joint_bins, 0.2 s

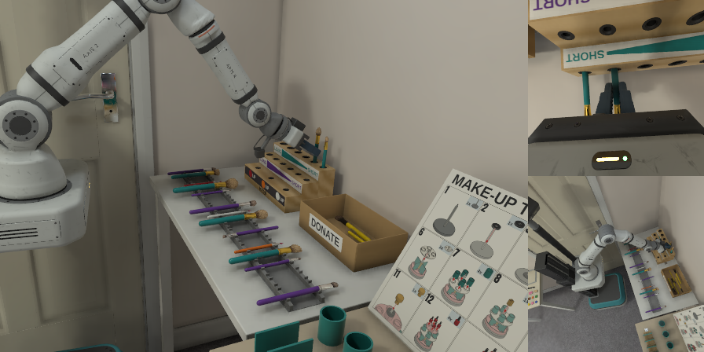R joints -6 42 103 0 -22 0, 782 75 147, 84 8 -54, -9 100 1, 10. Torso joints 467. Camera 259 -1057 522, 29 89 -35, 95 -30 4

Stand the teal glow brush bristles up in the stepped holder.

128 128 129 129 126 127 62 128
